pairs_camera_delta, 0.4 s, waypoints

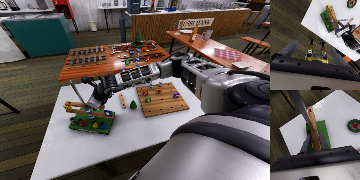R -234 76 512, -66 46 59, 13 -71 70, 29. L -306 -17 151, 0 71 71, 79 -43 43, 110. Base. Head -38 45. Camera 597, 0 -71 -71

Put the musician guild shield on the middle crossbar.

R: position x=+20 y=-14 z=-14 rotation rx=-0.1 ry=+0.0 rz=-0.3 | L: position x=+0 y=+0 z=+1
